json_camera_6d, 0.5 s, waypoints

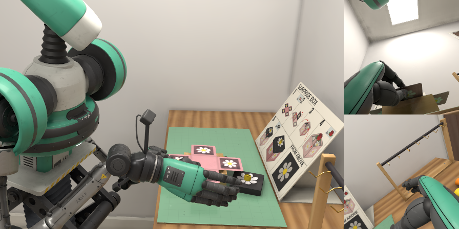R 97 135 796, 68 15 72, 68 26 -69, 96, tips 15 -12 123, 21 106 124, 4 106 125, -13 107 122, -28 104 102. L -10 156 1195, 88 5 -47, 7 97 23, 0, tips 15 -43 124, 16 -54 126, 6 -45 63, -10 -43 55, -22 -42 51. Camera 654, 1 -93 -37
{"right": {"position": [0.097, 0.135, 0.796], "rotation": [0.292, -0.953, -0.075, 0.675, 0.261, -0.690], "gripper": 0.096, "thumb": [0.015, -0.012, 0.123], "index": [0.021, 0.106, 0.124], "middle": [0.004, 0.106, 0.125], "ring": [-0.013, 0.107, 0.122], "little": [-0.028, 0.104, 0.102]}, "left": {"position": [-0.010, 0.156, 1.195], "rotation": [-0.468, 0.239, -0.851, 0.070, 0.970, 0.234], "gripper": 0.000, "thumb": [0.015, -0.043, 0.124], "index": [0.016, -0.054, 0.126], "middle": [0.006, -0.045, 0.063], "ring": [-0.010, -0.043, 0.055], "little": [-0.022, -0.042, 0.051]}}

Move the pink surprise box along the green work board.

{"right": {"position": [0.097, 0.135, 0.796], "rotation": [0.292, -0.953, -0.075, 0.675, 0.261, -0.690], "gripper": 0.096, "thumb": [0.015, -0.012, 0.123], "index": [0.021, 0.106, 0.124], "middle": [0.004, 0.106, 0.125], "ring": [-0.013, 0.107, 0.122], "little": [-0.028, 0.104, 0.102]}, "left": {"position": [-0.009, 0.156, 1.195], "rotation": [-0.469, 0.239, -0.851, 0.068, 0.970, 0.235], "gripper": 0.007, "thumb": [0.014, -0.031, 0.124], "index": [0.015, -0.063, 0.125], "middle": [0.006, -0.045, 0.067], "ring": [-0.010, -0.039, 0.060], "little": [-0.021, -0.040, 0.056]}}
